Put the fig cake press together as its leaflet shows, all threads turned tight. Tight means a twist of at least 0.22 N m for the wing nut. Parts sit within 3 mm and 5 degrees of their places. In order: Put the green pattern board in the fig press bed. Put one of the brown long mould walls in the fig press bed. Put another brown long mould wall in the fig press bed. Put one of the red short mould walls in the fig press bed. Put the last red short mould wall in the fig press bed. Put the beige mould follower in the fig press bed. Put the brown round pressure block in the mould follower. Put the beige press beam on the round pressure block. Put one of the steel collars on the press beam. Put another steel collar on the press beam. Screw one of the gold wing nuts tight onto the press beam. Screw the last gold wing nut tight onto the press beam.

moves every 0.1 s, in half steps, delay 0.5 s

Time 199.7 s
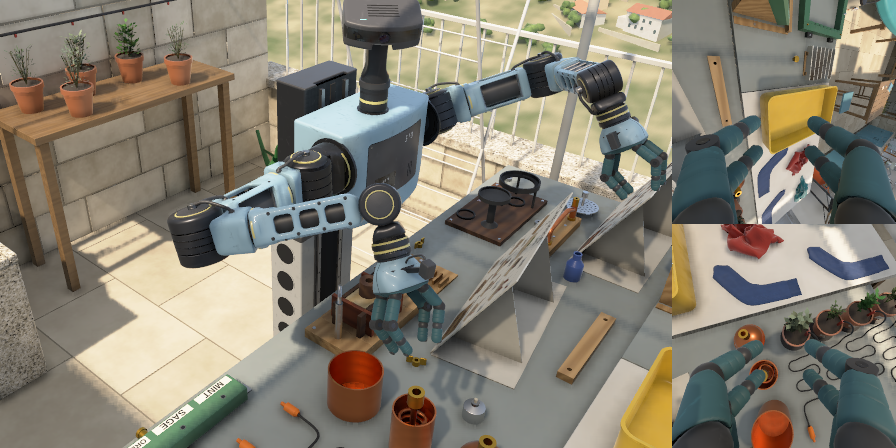C532 R536675445527583452416495445042t518471631i519529631m481529631r481471631e446650480 L655651534542580458563441450048t518532631i519468631m481468631r481532631e628628631

hold
hold
hold
hold
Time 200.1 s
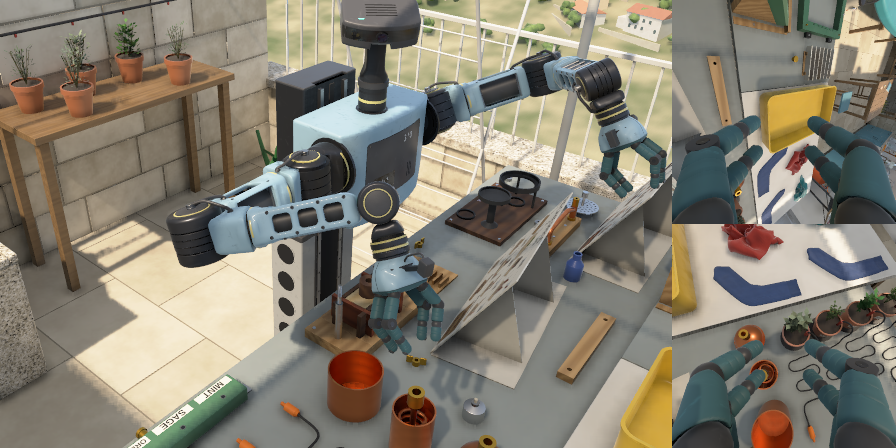C532 R534674445527583452416495445042t518471631i519529631m481529631r481471631e446650479 L653650535543580458563440450048t518532631i519468631m481468631r481532631e627629631

hold
hold
Le496488501
Le485464508
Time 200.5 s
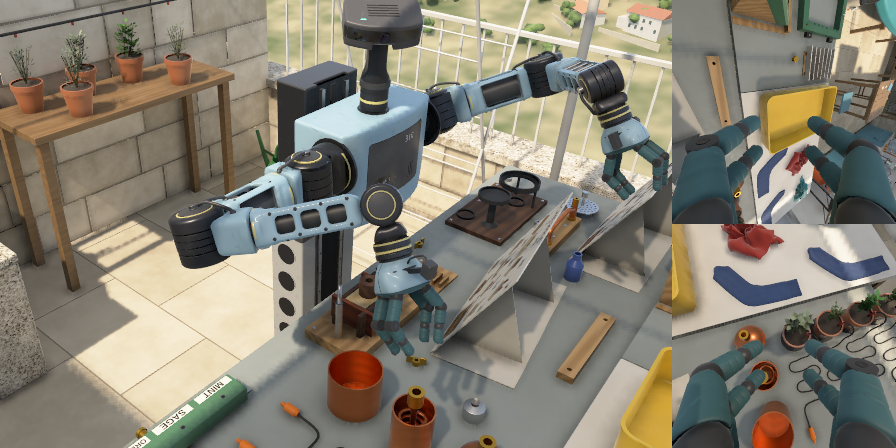C532 R535675445527583452416495445042t518471631i519529631m481529631r481471631e447650479 L654651534543580458563440450048t518532631i519468631m481468631r481532631e627629631

Le472440511
L498498504e464428512
Le457424507
Le451424502
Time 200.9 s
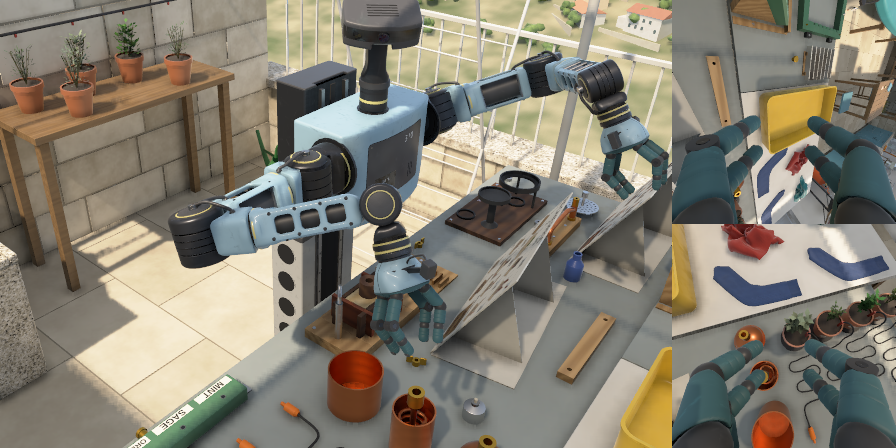C532 R535675445527583452416495445042t518471631i519529631m481529631r481471631e447650479 L654651534543580458563440450048t518532631i519468631m481468631r481532631e627628631

Le446424495
L500498504e441424491
Le436426484
Le430432477
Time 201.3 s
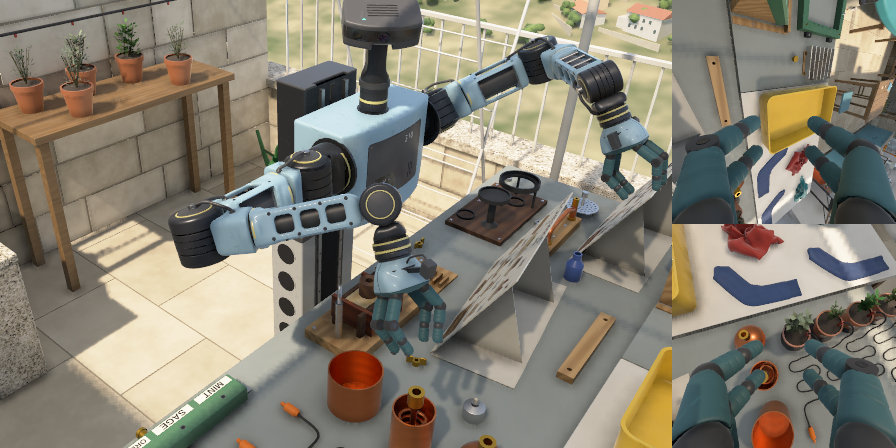C532 R535675445527583452416495445042t518471631i519529631m481529631r481471631e447650479 L653651534543580458563440450048t518532631i519468631m481468631r481532631e622617633

Le444450477
L501496504
hold
hold
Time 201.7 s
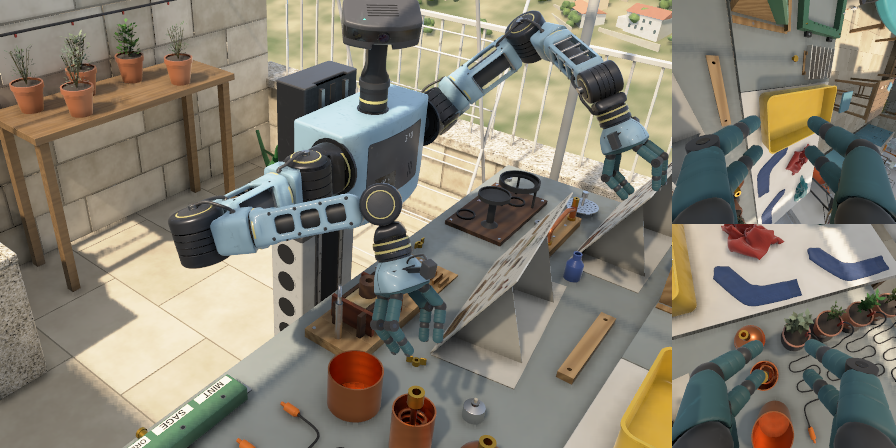C532 R535675445527583452416495445042t518471631i519529631m481529631r481471631e447650479 L653651534542580458563440450048t518532631i519468631m481468631r481532631e612604632

hold
hold
Rt500507500i500494500m500492500r500508500 L498532504504500502500e519514496
Rt500511500m500489500r500511500 L500568504507500507500e539532493
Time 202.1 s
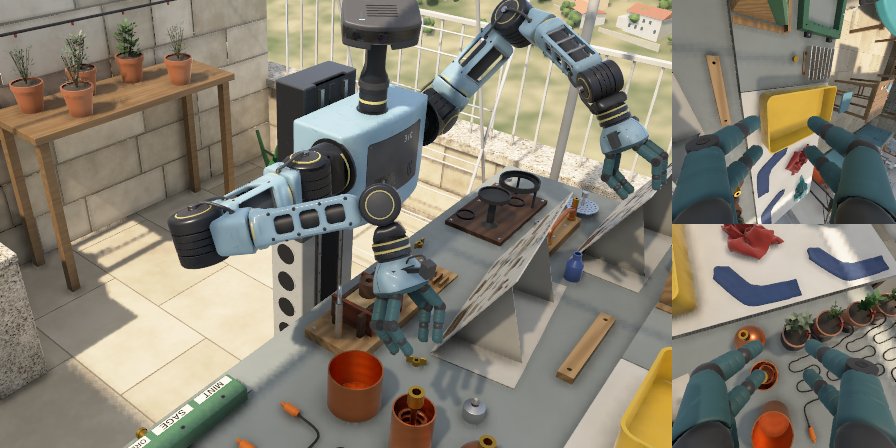C532 R535675445527583452416495445042t518471631i519529631m481529631r481471631e447650479 L653650534543580458563440450048t518532631i519468631m481468631r481532631e605597629

Rt500505500i500494500m500494500r500506500 L502608502514500514500e565558484
Rt500505500i500494500m500494500r500506500 L502634502518500520500e579580478
Ri500496499m500496499r500504499 L502650502523500525500e583598468
Rt500510497i500486495m500485495r500515495 L501656504525500527500e577610461
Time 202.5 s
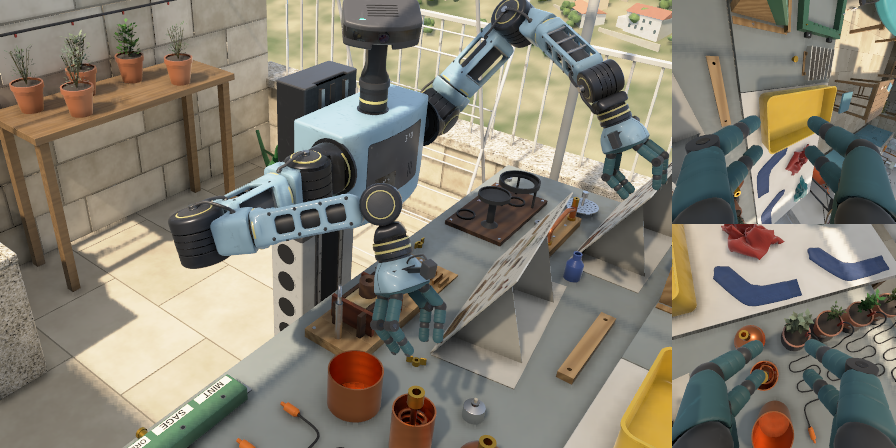C532 R535675445527583452416495445040t518472631i519528632m481528631r481472631e447650479 L654652534542580458563441450048t518532631i519468631m481468631r481532631e605598629

Rt500504499i500493498m500493498r500506498 L501656504527500528500e563608451
Rt500499501i500500501m500502501r500498501 L501656504527500528500e549608446
L500656504527500528500e534602436
Rt500497501 L500658504527500528500e521598428
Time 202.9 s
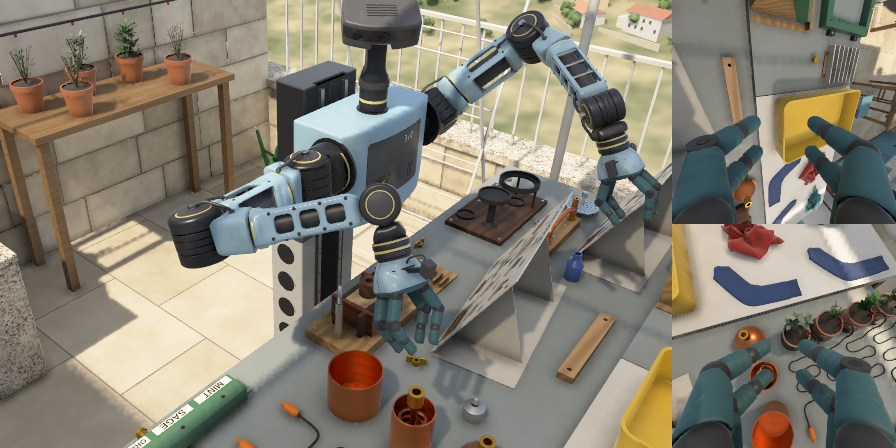C532 R535675445527583452416495445023t518481631i519521631m481519631r481481631e447649479 L654677534531590469570456443048t518532631i519468631m481468631r481532631e618610626

L500656502525500525500e507590424
L498650502521500523500
L498626502516500518500
L498598504511500511500
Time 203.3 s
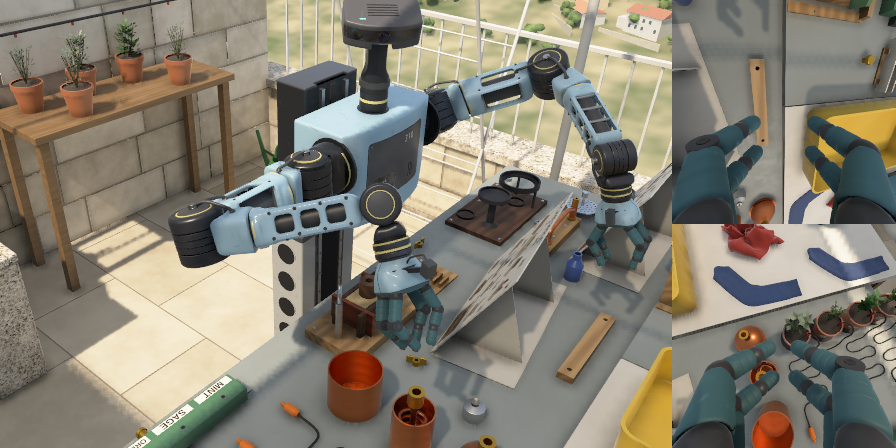C532 R535675445527583452416495445019t518482631i519517631m481517631r481483631e447650479 L654705535515598485576479438048t518532631i519468631m481468631r481532631e627628616

L500556504505500505500
L500524502
hold
hold
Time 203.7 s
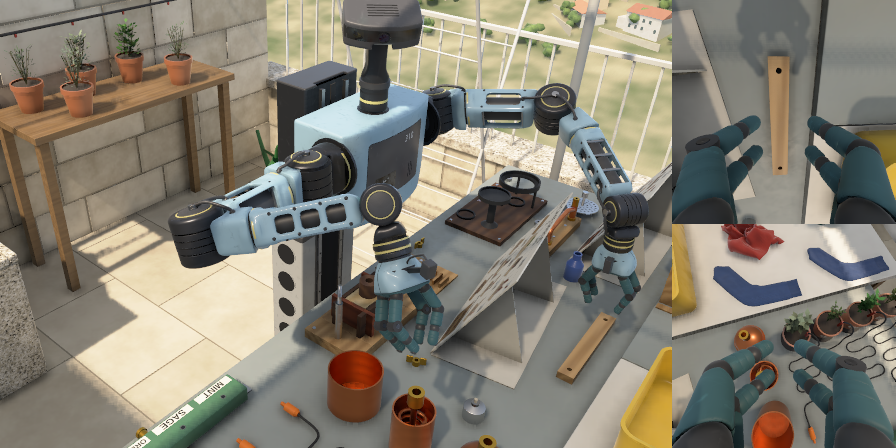C532 R535675445527583452416495445020t518482631i519518631m481518631r481482631e447650479 L653728535502600497577497436048t518532631i519468631m481468631r481532631e628644604

hold
hold
hold
L500498504
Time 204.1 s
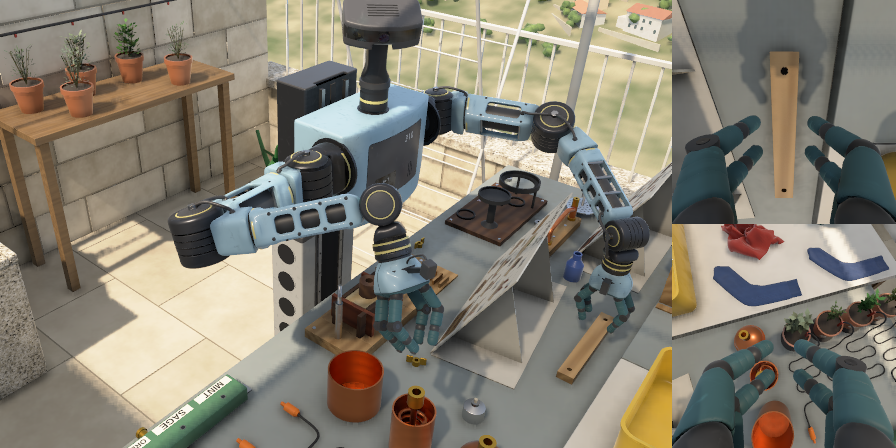C532 R535675445527583452416495445020t518482631i519518631m481518631r481482631e446650479 L653735535500600500577500436048t518532631i519468631m481468631r481532631e627649601

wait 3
L500520504
L500540504
L500554502
L500554502500498500500
L500548502
L500542502
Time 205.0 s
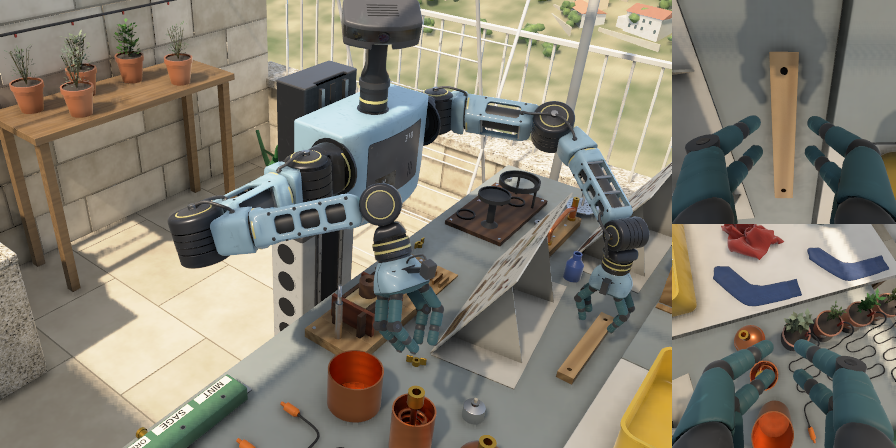C532 R535675445527583452416495445020t518482631i519518631m481518631r481482631e447649479 L654736535500600500577500436048t518532631i519468631m481468631r481532631e627649601

L500528504
hold
hold
hold
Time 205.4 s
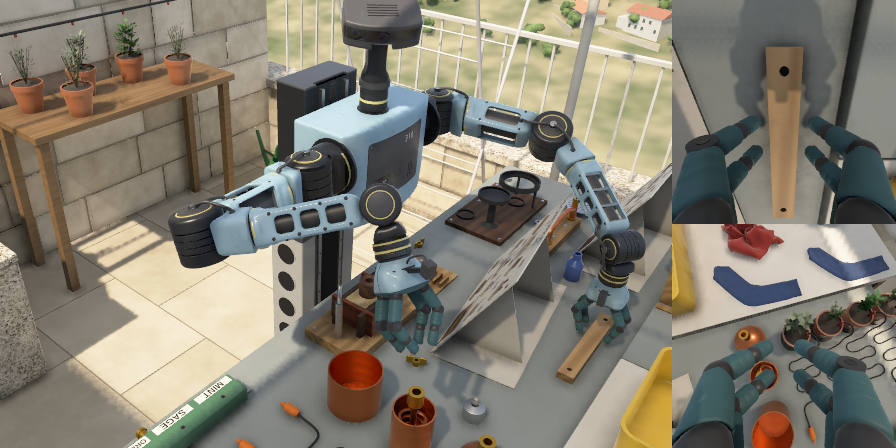C532 R535675445527583452416495445020t518482631i519518631m481518631r481482631e447650479 L654745535500600500578500437048t518532631i519468631m481468631r481532631e626655598

hold
Lt500489500i500511500m500511500r500489500
Lt500492499i500513498m500512498r500487498
Lt500496500i500504500m500504500r500496500
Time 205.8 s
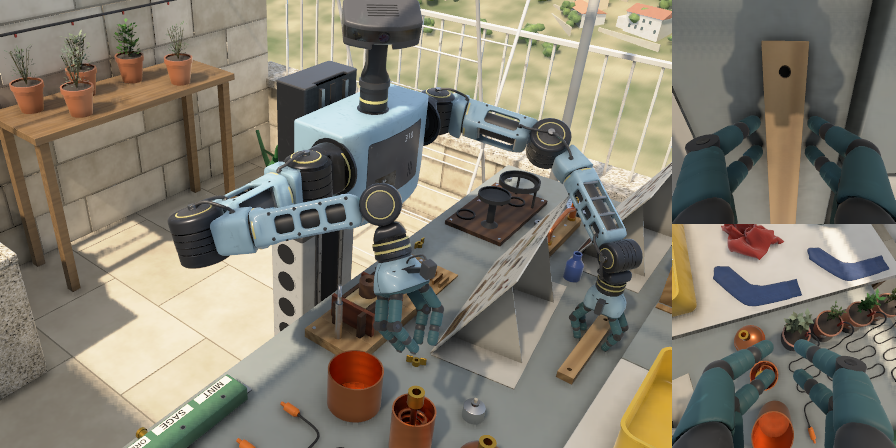C532 R535675445527583452416495445020t518482631i519518631m481518631r481482631e447650479 L654749535500600500578500437048t518532631i519468631m481468631r481532631e625658597

Lt500498500i500503500m500503500r500497500
Lt500486496i500519494m500520494r500480494
Lt500474490i500536483m500537483r500463483
Lt500469485i500544474m500544474r500456474
Lt500473487i500541476m500541476r500459476
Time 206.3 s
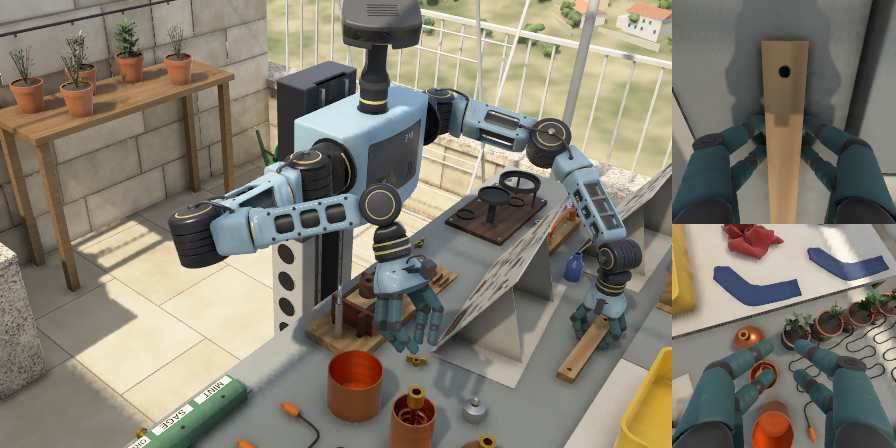C532 R535675445527583452416495445020t518482631i519518631m481518631r481482631e447650479 L654749535500600500578500437034t518526631i519475631m481475631r481525631e625658597

L498480502t500475489i500539479m500539479r500462479
L498450502t500476490i500537480m500538480r500464480
L498408502t500477490i500537481m500537480r500464481
L494374501i500536481r500465481
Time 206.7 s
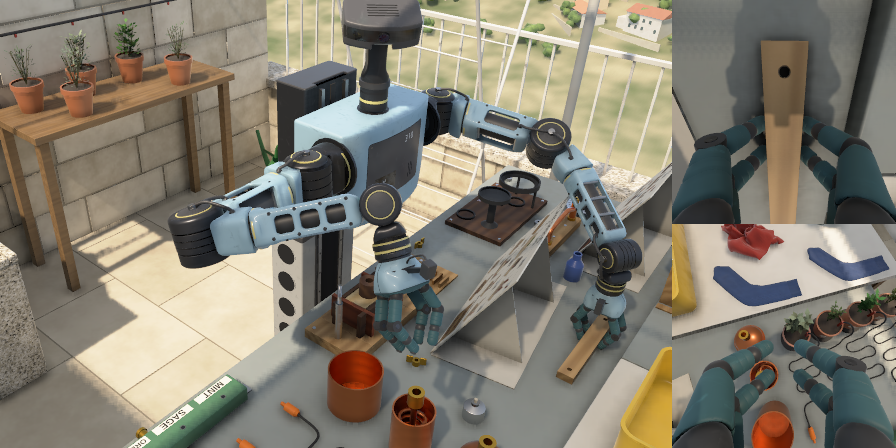C532 R535675445527583452416495445020t518482631i519518631m481518631r481482631e447650479 L654749535500600500578500437029t518522630i519477631m481477631r481522631e625658597

L490350501t500477491m500536481r500465482
L482340502m500537481e501414526
L474338501t500478491e493412525
L462340501
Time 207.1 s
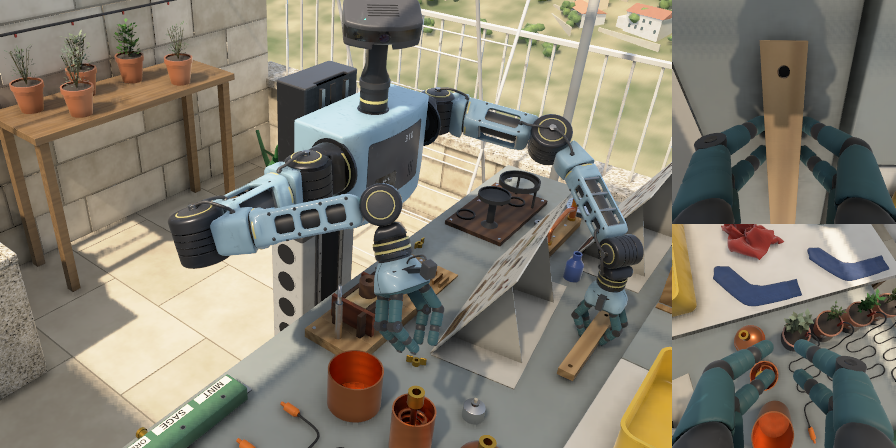C532 R535675445527583452416495445020t518482631i519518631m481518631r481482631e446650479 L654742535500600500578500437029t518522630i519477631m481477631r481522631e627653599

L448344499
L432352497
L412366495
L390382494
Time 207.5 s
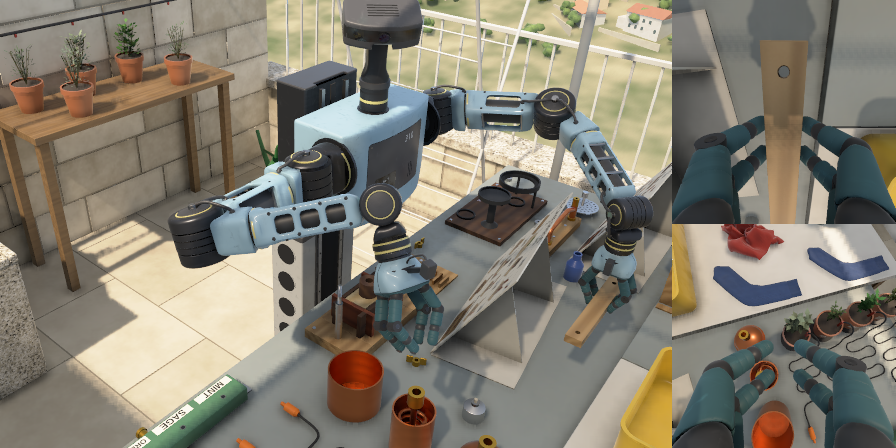C532 R535675445527583452416495445021t518482631i519518631m481518631r481482631e447650479 L650712535501600500578499437029t518522630i519477631m481477631r481522631e627638605

L372406492
L356432492
L346456491
L340472490e465460473
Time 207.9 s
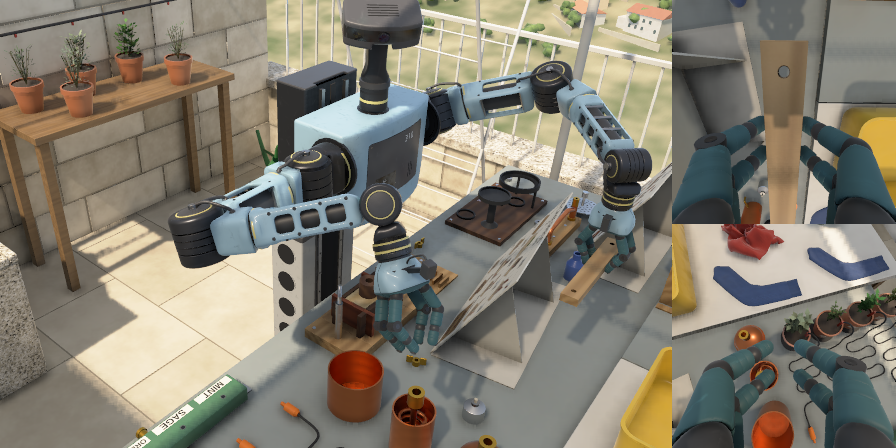C532 R535675445527583452416495445021t518482631i519518631m481518631r481482631e447650479 L638687534501600500578499437029t518522630i519477631m481477631r481522631e624625609

L336480490e460460465
L336484492e455462458
L336488492
L338496492
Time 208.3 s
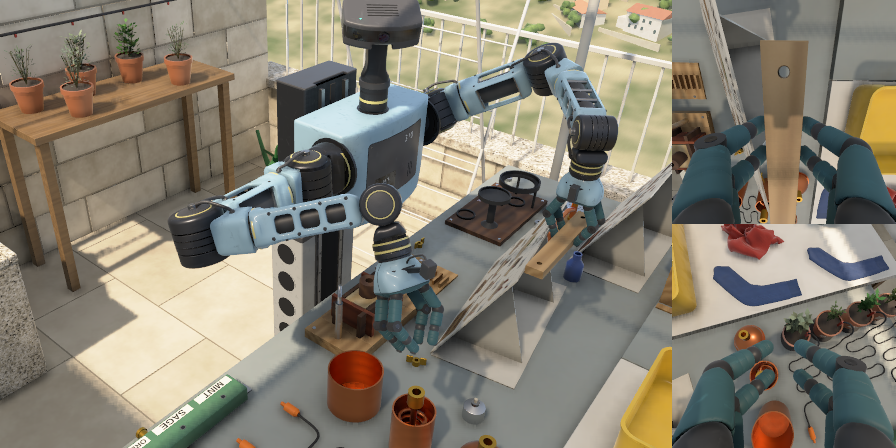C532 R535675445527583452416495445021t518482631i519518631m481518631r481482631e447650479 L617676532501600500578499437029t518522630i519477631m481477631r481522631e620616609

L340512492
L342534492
L358562492
L384594495
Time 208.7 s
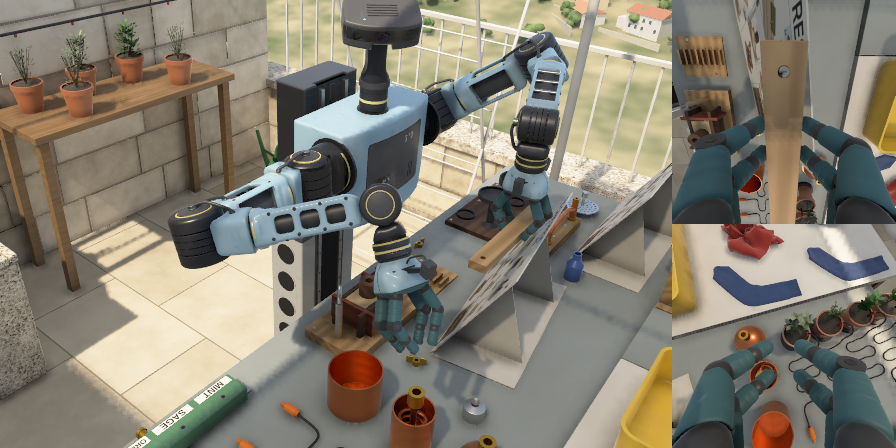C532 R535675445527583452416495445021t518482631i519518631m481518631r481482631e447650479 L585673530501600500578499437029t518522630i519477631m481477631r481522631e612609602

L418606498
L452602500
L477574503
L491540505
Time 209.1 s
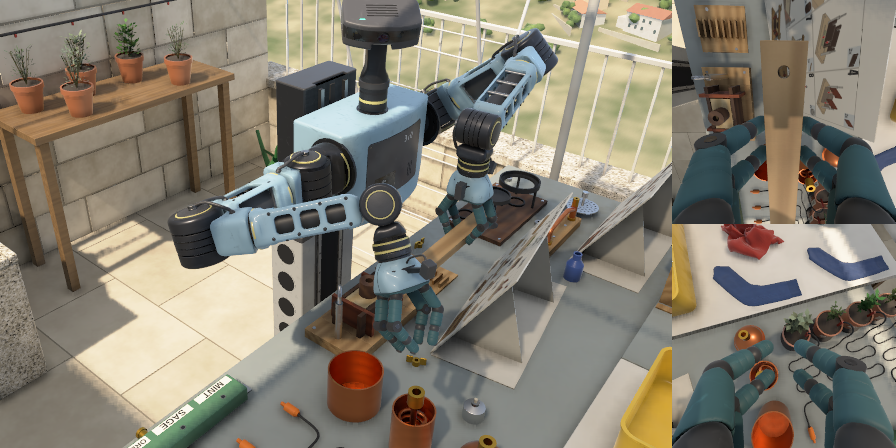C532 R535675445527583452416495445021t518482631i519518631m481518631r481482631e447650479 L562678528501600500578499437029t518522630i519477631m481477631r481522631e602607591

hold
L498502502
hold
hold
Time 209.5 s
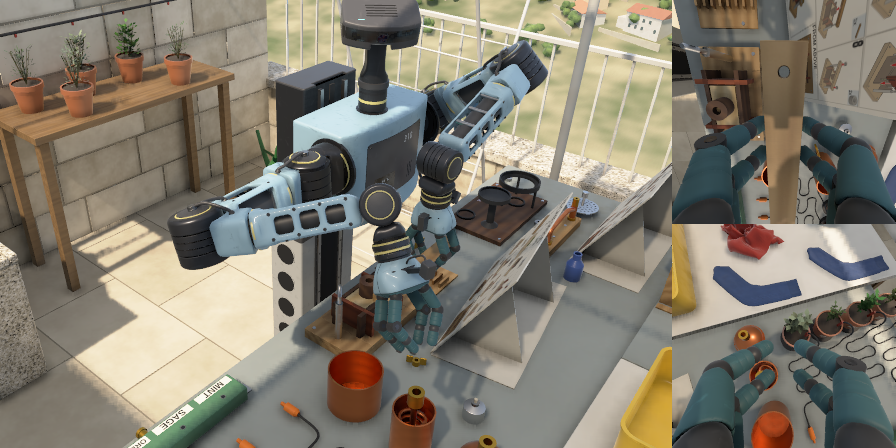C532 R535675445527583452416495445021t518482631i519518631m481518631r481482631e447650479 L551697527501600501578500437029t518522630i519477631m481477631r481522631e596611581

B496501500
B485504500
B470508500
B457511499
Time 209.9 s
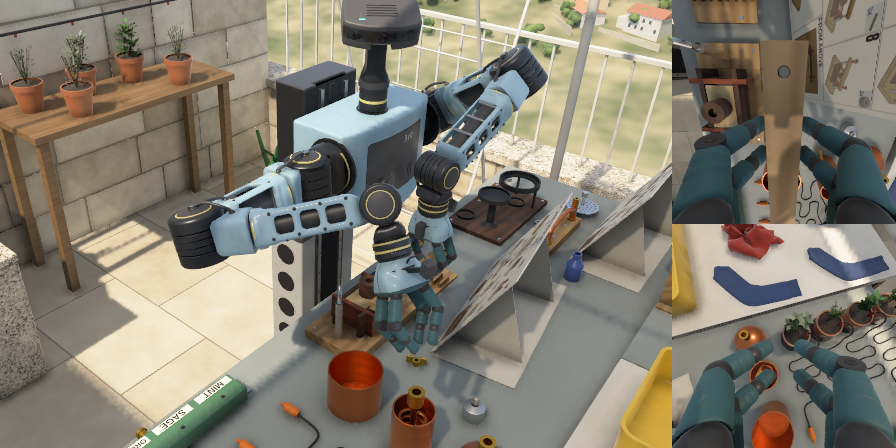C532 R535675445527583452416495445021t518482631i519518631m481518631r481482631e447650479 L551698527500600500578500437029t518522630i519477631m481477631r481522631e596612580

B449514499
B447514499
B451513500
B460510500
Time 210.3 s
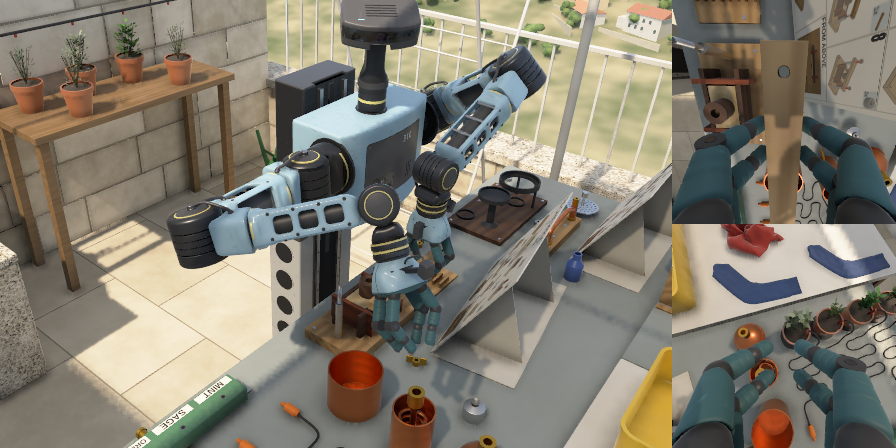C532 R530675451527584452416495445021t518482631i519518631m481518631r481482631e443650485 L546698533500600501578501437029t518522630i519477631m481477631r481522631e592611586

B474507500
B489503500
hold
hold
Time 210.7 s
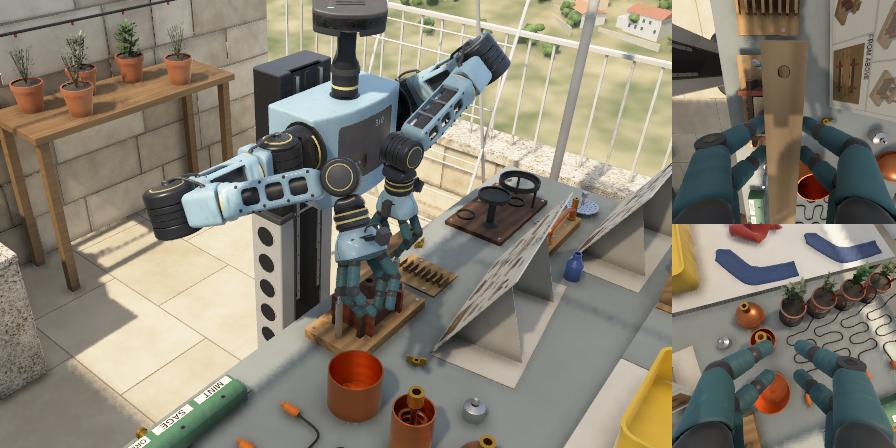C532 R516674470527583451416495446021t518482631i519518631m481518631r481482631e429650503 L533697552500600500578500437029t518522630i519477631m481477631r481522631e579612604

hold
hold
hold
hold
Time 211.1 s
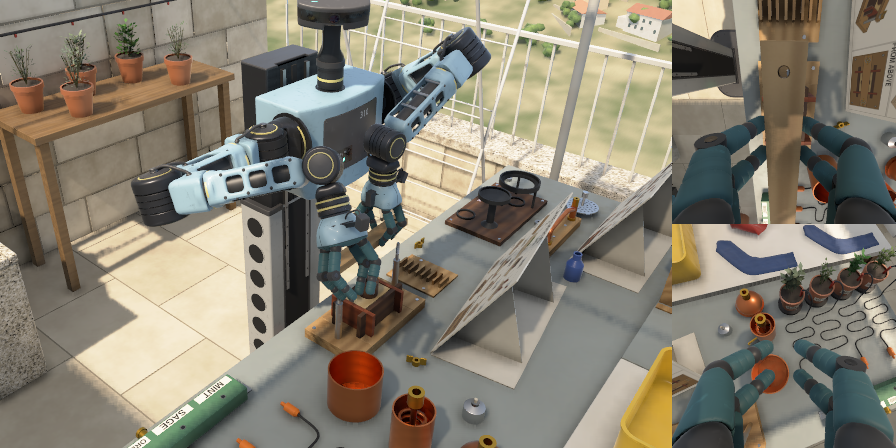C532 R512675475527583451416495446021t518482631i519518631m481518631r481482631e425650509 L529697557500600500578500437029t518522630i519477631m481477631r481522631e574612610

hold
hold
L502514500t500479492m500537480
L504528499498500502500
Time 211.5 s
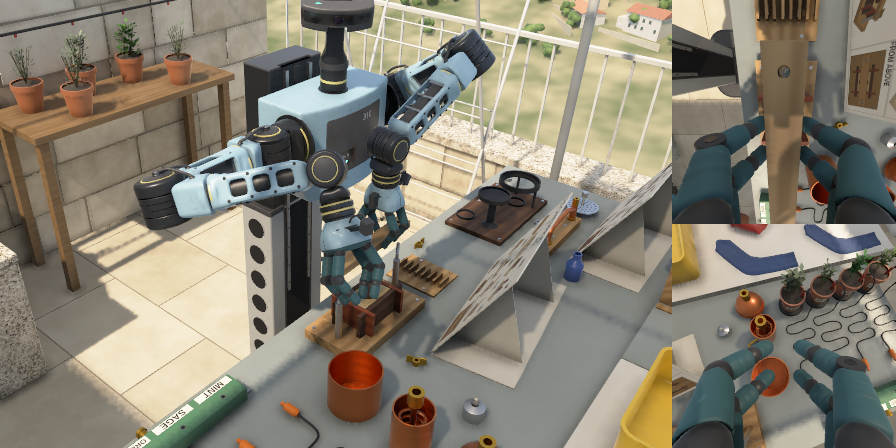C532 R513675475527583452416495445021t518482631i519518631m481518631r481482631e425650509 L529697557500600500578500437029t518522630i519477631m481477631r481522631e575612610

L506538497
L506536497
L504524499
hold
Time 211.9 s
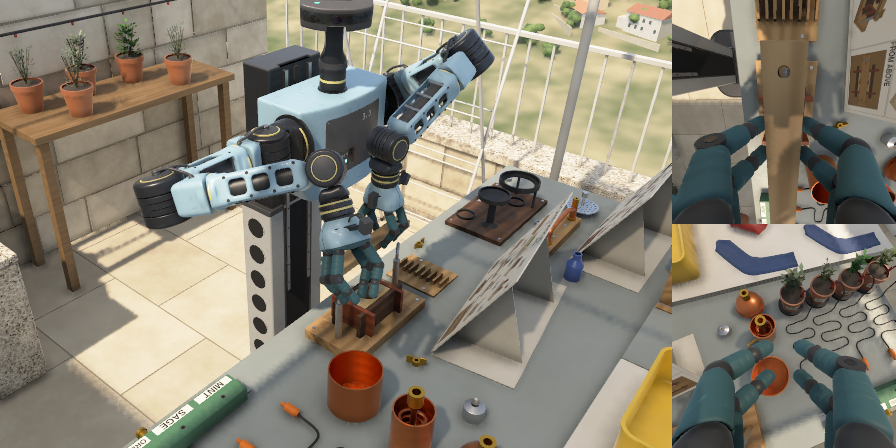C532 R513675474527583452416495445021t518482631i519518631m481518631r481482631e425650509 L529699556500600500578500437029t518522630i519477631m481477631r481522631e575612609

hold
hold
L500498502
L500502502
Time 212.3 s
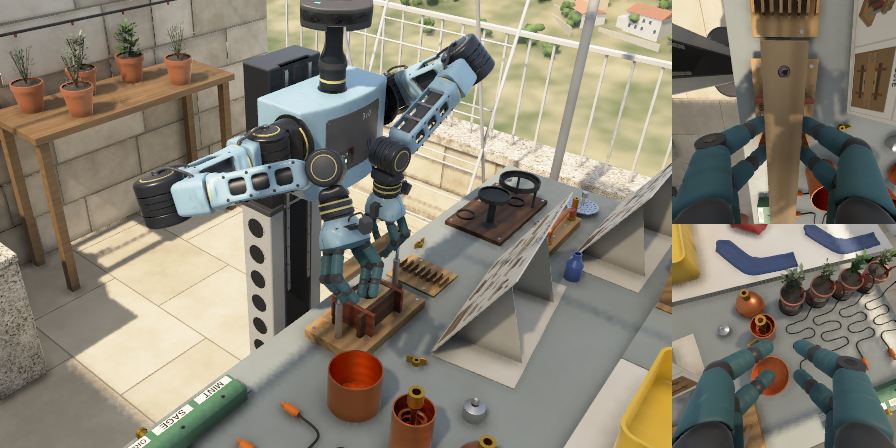C532 R513675474527583452416495446021t518482631i519518631m481518631r481482631e425650509 L530705555499600500578500437029t518522630i519477631m481477631r481522631e575615607

L498506502
L498508502
L498510502
L500512502
L500512502
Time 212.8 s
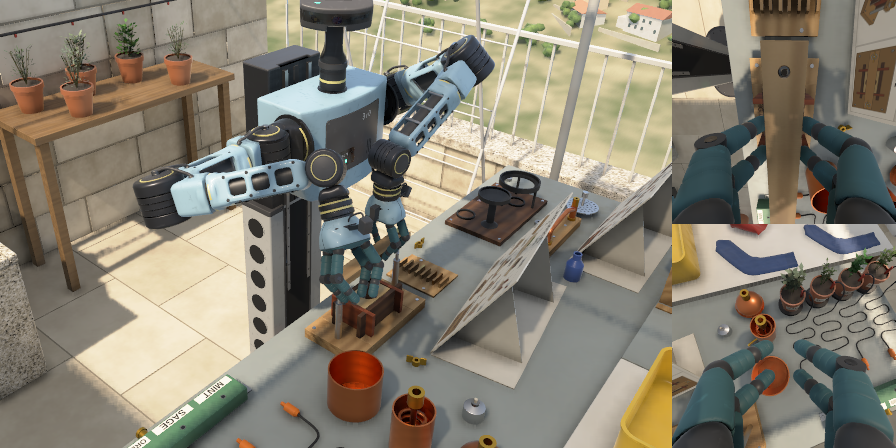C532 R513675474527583452416495446021t518482631i519518631m481518631r481482631e425650509 L530705555499600500578500437029t518522630i519477631m481477631r481522631e575615607

L500508502
hold
L500500504
hold
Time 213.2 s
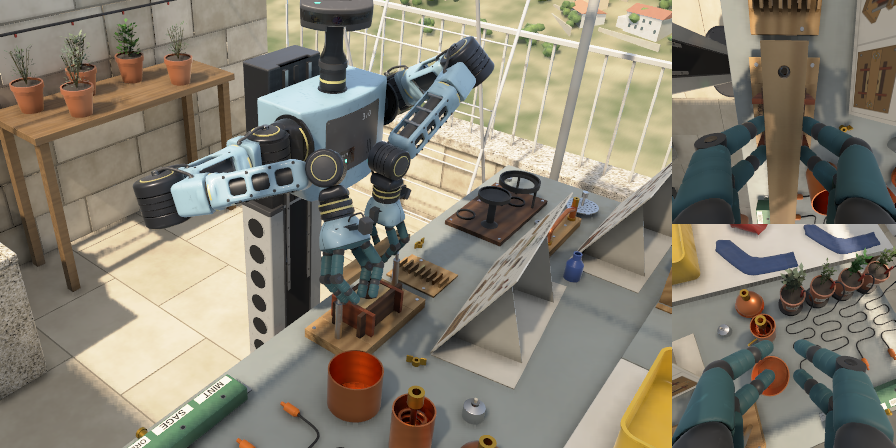C532 R513675474527583452416495445021t518482631i519518631m481518631r481482631e425650509 L530707555499600500578500437029t518522630i519477631m481477631r481522631e574616606

hold
L500510502
L500522502
L500530504
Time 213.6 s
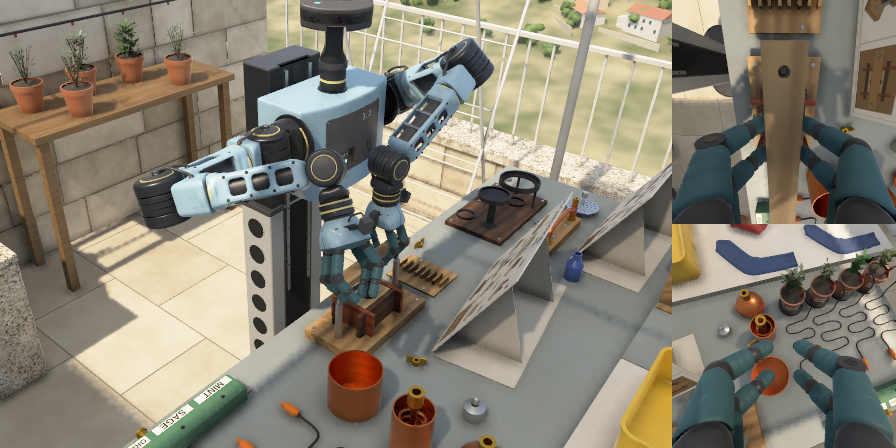C532 R513675474527583452416495445021t518482631i519518631m481518631r481482631e425650509 L530708555499600500578500437029t518522630i519477631m481477631r481522631e574616606

L500528502
L498518502
L498510500
hold
L502502498
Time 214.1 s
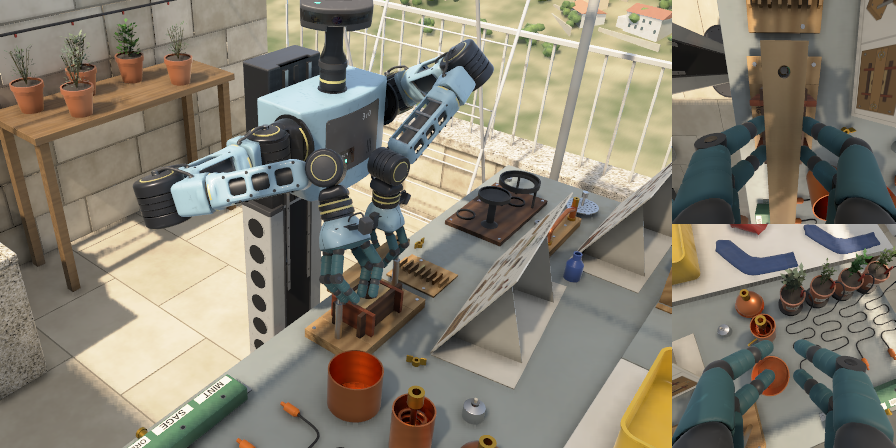C532 R513675474527583452416495446021t518482631i519518631m481518631r481482631e425650509 L530711555499600500578500437029t518522630i519477631m481477631r481522631e574617605

L504500500
L504500502i500537481m500538479r500465481
L503500506
L501502506
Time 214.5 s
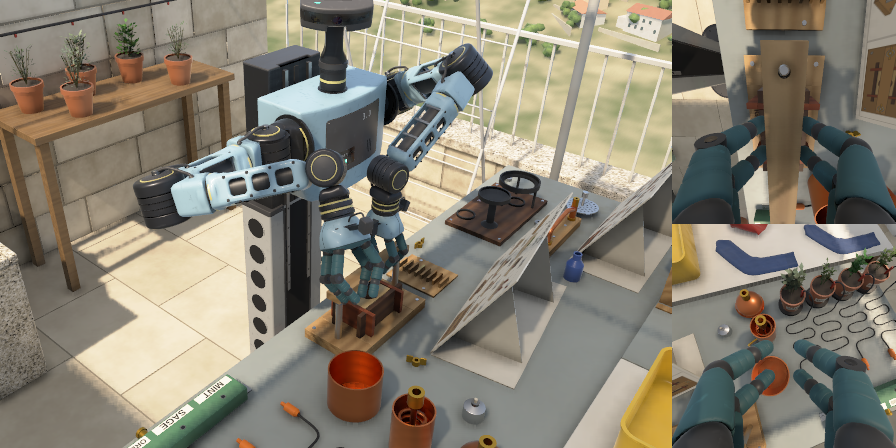C532 R513675475527583452416495445021t518482631i519518631m481518631r481482631e425650509 L530714555499600500578500437029t518522630i519477631m481477631r481522631e573619604

L499502508
L495500505
L494498503
L494498499
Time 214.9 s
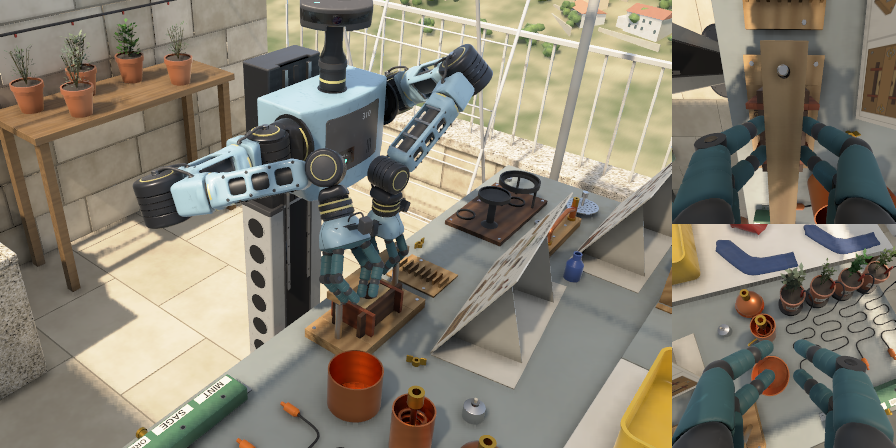C532 R513675474527583452416495446021t518482631i519518631m481518631r481482631e425650509 L530714555499600499578500437029t518522630i519477631m481477631r481522631e574619604

L496498498
L498500498
L500506500
L502512500
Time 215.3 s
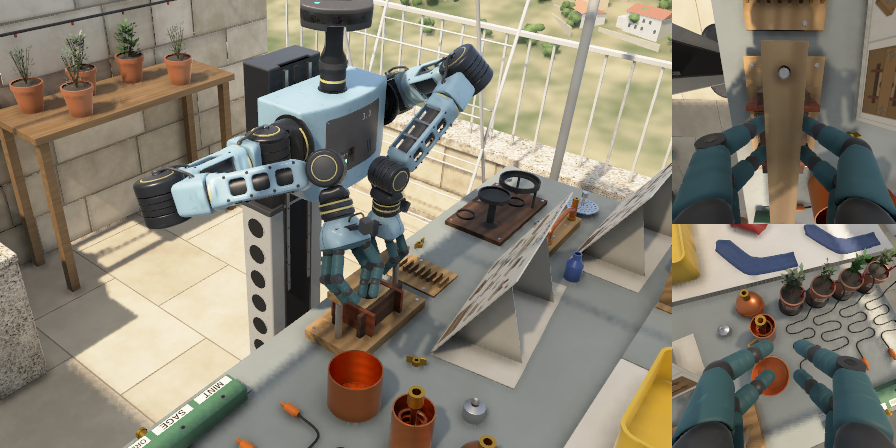C532 R513675474527583452416495445021t518482631i519518631m481518631r481482631e425650509 L530715555499600499578500437029t518522630i519477631m481477631r481522631e574618604

L502518502
L500520502
L500516502
hold
